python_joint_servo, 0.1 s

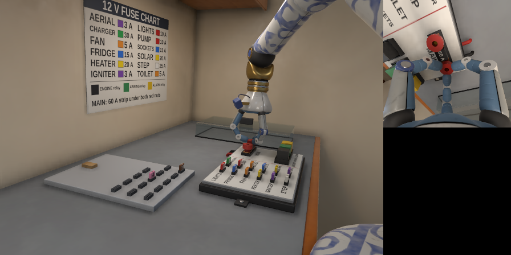R joints 30 42 -7 79 9 63 -4, 506 -296 45, -2 7 -100, 81 -58 -6, 20, tips 0 -19 132, 15 9 132, -15 8 131. Torso joints 504. Base. Camera 144 435 254, 61 -76 -21, -77 -63 5
arm.servo_j([0.527, 0.736, -0.129, 1.376, 0.150, 1.094, -0.076])
arm.gripper.move(0.020)
arm.move_thumb(0.000, -0.019, 0.132)
arm.move_index(0.015, 0.009, 0.132)
arm.move_middle(-0.015, 0.008, 0.131)
torso.move(0.504)
base.move(0.000, 0.000, 0.000)

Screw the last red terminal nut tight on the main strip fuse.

arm.servo_j([0.459, 0.745, -0.236, 1.376, 0.231, 1.108, 0.349])
arm.gripper.move(0.005)
arm.move_thumb(0.000, -0.006, 0.123)
arm.move_index(-0.002, -0.001, 0.118)
arm.move_middle(0.001, -0.001, 0.120)
